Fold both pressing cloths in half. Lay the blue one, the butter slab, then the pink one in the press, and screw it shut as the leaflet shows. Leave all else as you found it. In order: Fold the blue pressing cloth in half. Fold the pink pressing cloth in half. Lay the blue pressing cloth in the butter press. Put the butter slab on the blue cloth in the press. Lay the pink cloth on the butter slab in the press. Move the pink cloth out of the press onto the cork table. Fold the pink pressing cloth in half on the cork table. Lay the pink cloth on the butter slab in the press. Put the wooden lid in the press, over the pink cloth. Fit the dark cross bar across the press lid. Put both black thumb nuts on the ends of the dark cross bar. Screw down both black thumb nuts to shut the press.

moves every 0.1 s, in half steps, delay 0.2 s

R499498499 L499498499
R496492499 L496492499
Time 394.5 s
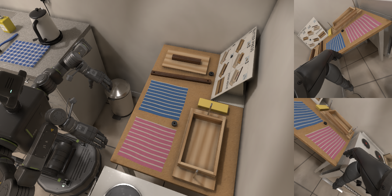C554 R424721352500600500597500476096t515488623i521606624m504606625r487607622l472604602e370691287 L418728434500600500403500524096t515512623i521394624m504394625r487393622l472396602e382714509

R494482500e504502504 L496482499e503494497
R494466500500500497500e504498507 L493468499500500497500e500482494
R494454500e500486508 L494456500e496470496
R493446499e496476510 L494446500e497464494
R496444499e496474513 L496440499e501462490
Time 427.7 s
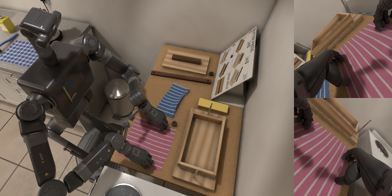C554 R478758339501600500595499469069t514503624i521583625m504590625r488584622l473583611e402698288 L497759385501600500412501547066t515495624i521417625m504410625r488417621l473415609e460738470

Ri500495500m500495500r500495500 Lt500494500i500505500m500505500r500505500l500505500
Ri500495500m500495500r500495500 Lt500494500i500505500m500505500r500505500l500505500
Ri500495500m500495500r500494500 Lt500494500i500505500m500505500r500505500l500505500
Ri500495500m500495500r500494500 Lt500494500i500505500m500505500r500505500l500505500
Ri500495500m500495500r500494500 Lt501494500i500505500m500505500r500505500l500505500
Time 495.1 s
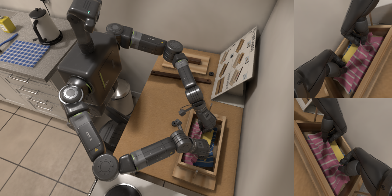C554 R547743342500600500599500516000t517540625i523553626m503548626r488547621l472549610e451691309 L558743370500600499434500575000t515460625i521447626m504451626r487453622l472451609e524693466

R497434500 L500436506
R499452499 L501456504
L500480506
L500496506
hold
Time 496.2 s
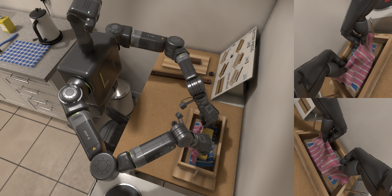C554 R547729342500600500599500516000t517540625i523553627m503548626r488547621l472549610e451685308 L558729370500600499434500575000t515460625i521447626m504451626r487453622l472451609e525686466

R455416495504506507500e477456483 L452416504502494507500
R433436494509510514500 L432438504503490517500
R415458496513512521500 L417460503505486524500
R404476496515516525500 L407480504505484530500
R401486499515516525500 L404486504503484528500
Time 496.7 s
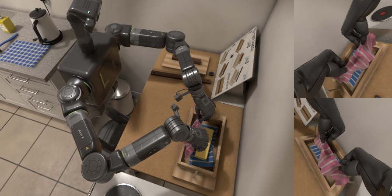C554 R538711341496600504599504512000t517540625i523553627m503548626r488547621l472549610e446677304 L548711369494600500431496572000t515460625i521447626m504451626r487453622l472451609e526676465

R402494503512514522500 L405496508503486525500
R405500506510510518500 L408502511503488520500
R410506510507506513500 L411510514502492513500e499506496
R412512513504504507500 L415512515
R417514514 L417516517
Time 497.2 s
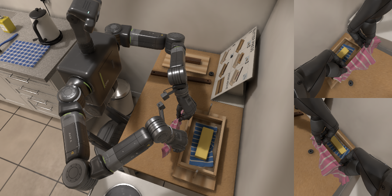C554 R514709341479596516598521501000t517540625i523553627m503548626r488547621l472549610e432675299 L524709370473596501426478563000t515460625i521447626m504451627r487453622l472451609e525677462

R417516517 L418518518501500501500
R417516517 L418518518
R418518515 L420520517
R425526514 L427526515
R439534511 L439536511
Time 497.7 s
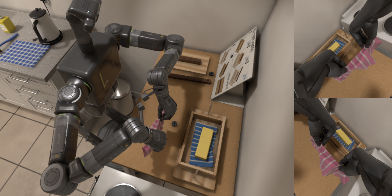C554 R493713345476595518597524500000t517540625i523553627m503548626r488547621l472549610e414676295 L503713373470595501425476562000t515460625i521447626m504451627r487453622l472451609e525680461

R468548505 L472548506
R499558499501500499500 L500558500499500499500e499528507
R520564494500500497500 L523564497497500497500e499528513
R530564490498502493500 L532564492496498496500
R535562487498502490500 L537562491494498494500
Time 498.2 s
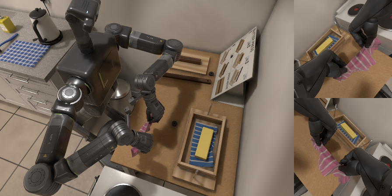C554 R481724346477595519597524500000t517540625i523553627m503548626r488547621l472549610e402677296 L491724374471596501425476562000t515460625i521447626m504451627r487453622l472451609e524686459

R538560487500502489500 L539560488494498492500
R541556487500502489500e517514500 L542558488493498490500
R544554484498502487500 L548556488493498490500
R546552484498502487500 L549554487493498490500
R545552485498502487500 L549552487491498489500
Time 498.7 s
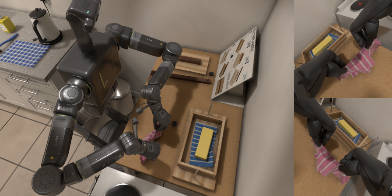C554 R490740343483597519599517499000t517540625i522553627m503548626r488547621l472549610e405681296 L500740371476597496423483562000t515460625i521447626m504451627r487453622l472451609e523694462

R542548485498504487500 L545548488491498489500e494520506
R538540487497504486500 L541542489493498487500e496516504
R532532490496502485500 L537532491493496487500e494514500
R528524491496502485500m501495497 L530526492493496487500
R517514494t500512495i498492497m501499498r499504501l500504500 L520514497496498490500t501487495i499508497m500502497r500496500l499497501
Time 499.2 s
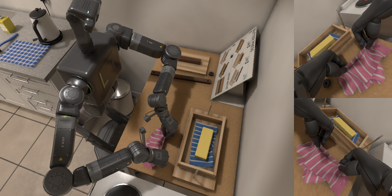C554 R502753339494598518600507497000t517540625i522553627m503548626r488547621l472549610e411687296 L512753367484598490421494561000t515460625i521447626m504451627r487453622l472451609e521700464

Rt499501498i498501499m500507499r499509501l499511501 L508506500t500499498i500495501m500494499r500492500l498492501
Rt498493499i499508499m500514500r500510500l499513501 Lt500507499i500492499m500488499r500488500l500488501
R499498501t499491500i499509499m500513500r501508500l500508500 Lt500508499i500489500m500488500r501491500l501488500
Rt499491501i500508499m500508500r500508500l501506499 Lt500508500i500490498m500492500r500492500l501494499
Rt500496501i500503500r500505500 Lt500504500i500496499l501497499
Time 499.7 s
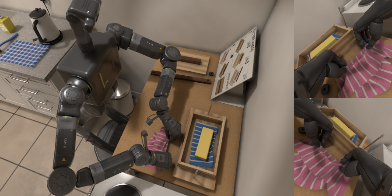C554 R506756337501599516600500496000t516540624i521555626m504554625r487554622l471558610e412689297 L516757366491599487420500560000t515460624i521445627m504446625r487446622l471444610e521702464

Rt500499500 Ll500499500
Ri500499500m500499500 Li500502500
Ri500499500
hold
R499496504 Lm500501500
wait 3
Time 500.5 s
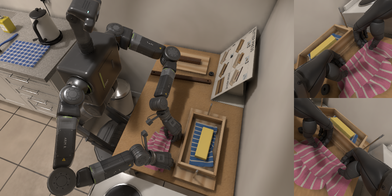C554 R506756337501599516600500496014t515532624i521562625m504561625r488562622l472564609e412689297 L516757366491599487420500560015t515468624i521439625m504438625r487438622l472436609e521702464

Rt500496500i500504500m500504500r500504500l500504500 Lt500504500i500496500m500496500r500496500l500496500
hold
Lt500503500
hold
R501490501 L501490501
R506476500 L506476500
R497462497496502501500t500505500i500495500m500495500r500495500l500495500 L497462503503502500500t500495500i500504500m500505500r500505500l500505500
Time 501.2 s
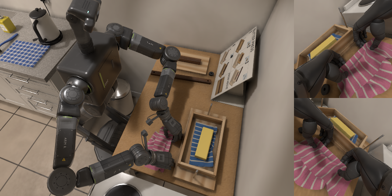C554 R506756337501599516600500496022t515528624i521565625m504565625r488566622l472567609e412689297 L516757366491599487420500560022t515472624i521435625m504435625r487434622l472432609e521702464

R477456495492504506500t500506498i500497499m500498499r500494500l500494500 L478458512507504501500
R452464492485506513500t500502500i500498500m500498500r500498500l500498500 L452466523514508503500i500504500m500504500
R433482491479506519500t500501500i500499500m500499500r500497500l500497500 L431482531518510504500t500495499r500505500l501505500e503478483
R421494490476508522500t501505499i500496499m500498500r499500500l501500500 L423494534523512505500t500499500r500501500l501500500
R418500487475510523500t500501500i500498500m500498500r500499500 L418500535526514505500t500496499i500502499m500501499l500499500
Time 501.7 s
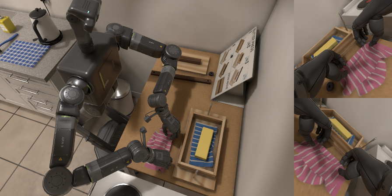C554 R502749335497599511600504493014t515533623i521562625m504562625r488561622l472563609e410686296 L512750368489599492422496562013t515467624i521438625m504440625r487439622l472437609e522698463

R429506490478508520500t500504499i500498499r500501500l500501500 L428506531521512504500t500502501i500501500m499500500r500498500
R448520494485506516500t499498501i500501501 L445520525517508503500m500499500
R472532498490502510500t500502500i500499500m500499500 L469532515510506501500m500499501
R489538500t501507498i500496499m500497499 L487538507
R499530501499500501500t500499501i500500501m501500500 L497530503
